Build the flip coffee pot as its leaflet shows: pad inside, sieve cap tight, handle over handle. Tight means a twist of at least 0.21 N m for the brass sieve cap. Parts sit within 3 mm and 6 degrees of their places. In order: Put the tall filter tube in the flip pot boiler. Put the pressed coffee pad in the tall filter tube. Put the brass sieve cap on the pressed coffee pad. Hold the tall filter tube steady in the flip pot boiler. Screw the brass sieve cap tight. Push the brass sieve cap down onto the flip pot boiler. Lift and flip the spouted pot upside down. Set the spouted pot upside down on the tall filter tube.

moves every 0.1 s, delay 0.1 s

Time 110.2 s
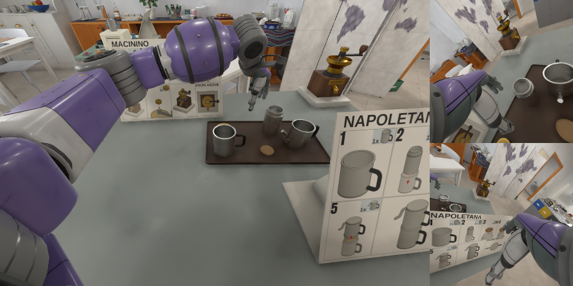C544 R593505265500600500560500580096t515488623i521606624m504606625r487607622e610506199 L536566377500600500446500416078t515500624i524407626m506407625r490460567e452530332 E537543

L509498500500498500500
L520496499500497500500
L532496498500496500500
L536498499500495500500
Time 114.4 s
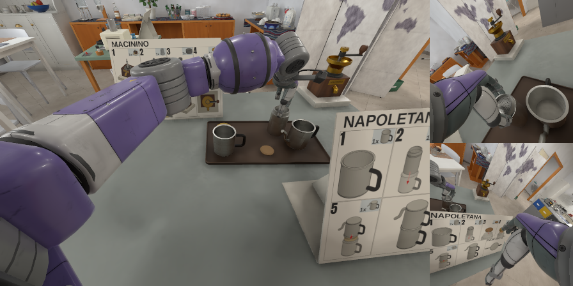C544 R593505265500600500560500580096t515488623i521606624m504606625r487607622e610506199 L559574377500600500451500413047t515486624i524425625m506423625r490460564e475532330 E537543

L483479492r500500497
L472473486m499513497r500500497
L461468481
L455467478r500499497e454485503
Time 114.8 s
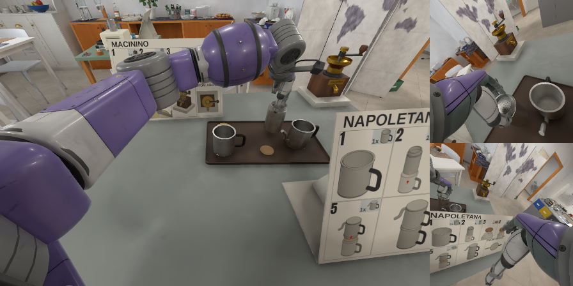C544 R593505265500600500560500580096t515488623i521606624m504606625r487607622e610506199 L552566373500600500451501413047t515486624i524425625m506423626r490460560e468530332 E537543

L452467477
L451468477
L452468477t501477496r500499498
L453469478
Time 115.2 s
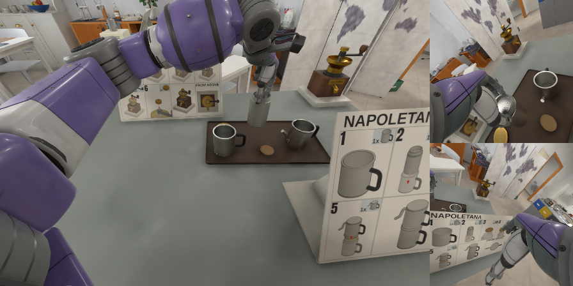C544 R593504265500600500560500580096t515488623i521606624m504606625r487607622e610506199 L530551363501600501451501413046t515486624i524426625m506423626r490459558e443524331 E537543

L455473478
L457478479
L468496484
L479514491e475501490
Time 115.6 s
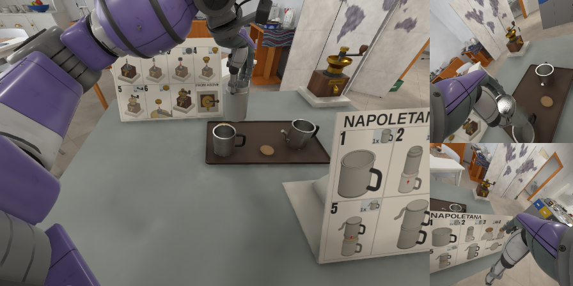C544 R593504265500600500560500580096t515488623i521606624m504606625r487607622e610506199 L512541354501600501451501413046t515486624i524426625m506423626r490458556e429522327 E537543

L491524496e483504493
L497522499e493507497
L500514499e497505499
L500505500e500503500
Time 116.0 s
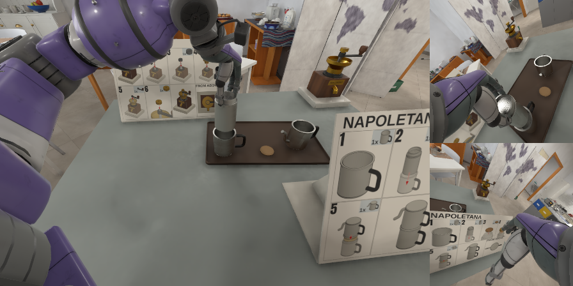C544 R593505265500600500560500580096t515488623i521606624m504606625r487607622e610506199 L509550352500600500451500413046t515486624i524426625m506423626r490458556e424524325 E537543

hold
hold
hold
hold
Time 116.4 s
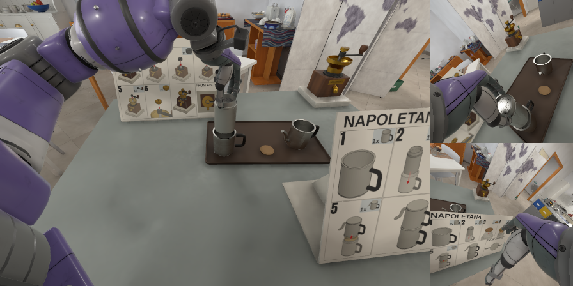C544 R593504265500600500560500580096t515488623i521606624m504606625r487607622e610506199 L509550353500600500451500413046t515486624i524426625m506423626r490458556e424524325 E537543

L500501499
L500503499501500500500
L499507499502500500500t503477496i498511498r500499500
L499510499
L500516499
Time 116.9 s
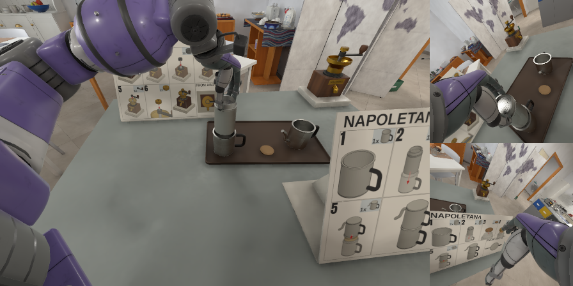C544 R593504265500600500560500580096t515488623i521606624m504606625r487607622e610506199 L508552352500600502451502413047t516486624i523425625m506424626r490457556e423525324 E537543

L501522500
L500531500
L500536500
L500533500
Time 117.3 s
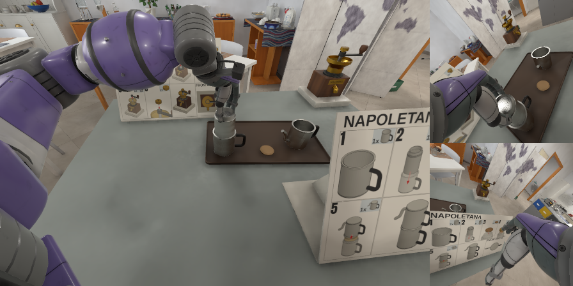C544 R593504265500600500560500580096t515488623i521606624m504606625r487607622e610506199 L509564352500600502451502413047t516486624i523425626m506424626r490457556e422529324 E537543

L500528500
L499519500
L500511500t501477496m501512496e497499499
L500504500
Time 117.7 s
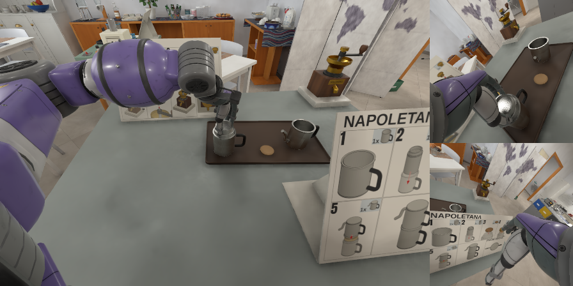C544 R593504265500600500560500580096t515488623i521606624m504606625r487607622e610506199 L509573352500600502450502413047t516486624i523426625m506424626r490457556e421531323 E537543

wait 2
Lt500483498i499509499m500509498
Lt500494500i500503500m500503500
L500502500t500501500i500499500m500499500
L500501500t500501500i500499500m500498500
Lt500501500i500498500m500497500
L500498500t500502500i500498500m500497500
L500491500t500505500i500493500m500494500r500501501
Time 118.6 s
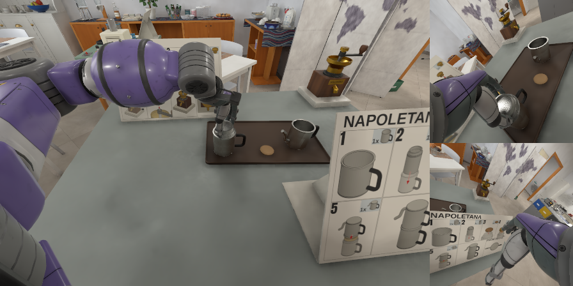C544 R593505265500600500560500580096t515488623i521606624m504606625r487607622e610506199 L509573352500600502450502413051t516488624i524424626m506422626r490457556e421530323 E537543

L500484500t500510500i500486500m500490500r500501505
L500482500t499508500m500491500r500501505
L500484500t499504500r500501505
L500490500i500499500r500501505
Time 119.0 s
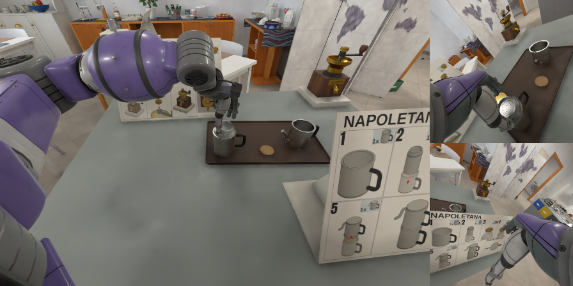C544 R593504265500600500560500580096t515488623i521606624m504606625r487607622e610506199 L509568352500600502451502413070t516497624i524411626m506412626r490458560e421529323 E537543

Lr500501504
Lr500501503
hold
hold
Lt500501500i499498500m500505499
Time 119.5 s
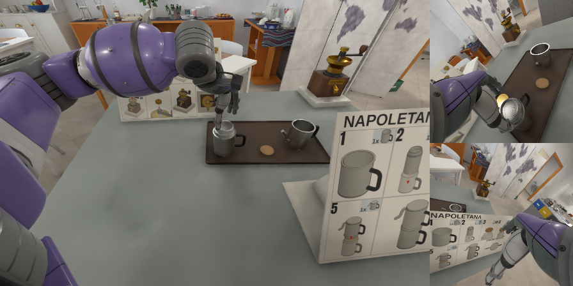C544 R593504265500600500560500580096t515488623i521606624m504606625r487607622e610506199 L509565352500600502451502413072t515497624i524410626m506410626r490460566e421528323 E537543

Lt500506500i496492500m499523491
Lt500511500i493488499m499538473
Lt500513499i493488498m500537460
Li496493498m499521462
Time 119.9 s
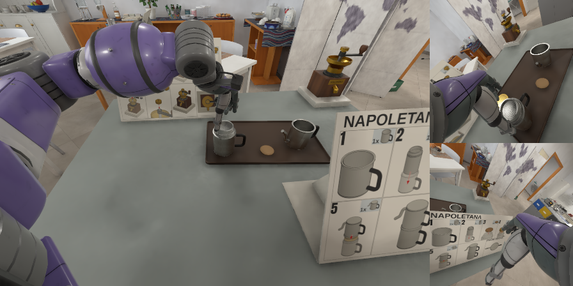C544 R593504265500600500560500580096t515488623i521606624m504606625r487607622e610506199 L509565352500600502450502413070t515506625i520400626m507442607r490460566e421528323 E537543

Li498496498m501509477
Li498498499
Lm500501496
hold
